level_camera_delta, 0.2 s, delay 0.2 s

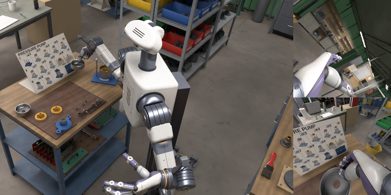R -352 1097 1673, -51 82 -27, -15 23 96, 0, tips 14 41 124, 21 52 125, 4 54 124, -10 42 56, -22 42 51. L -11 731 529, -90 -16 40, 41 -3 91, 96, tips 15 12 123, 21 -106 124, 4 -106 125, -13 -107 122, -28 -104 102. Base. Camera 1324, 7 63 77, 99 -11 0

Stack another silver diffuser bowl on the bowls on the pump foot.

R570479570499486499500t506529485i499487494m501486492r500500500l501500500 L500500500 B500500500
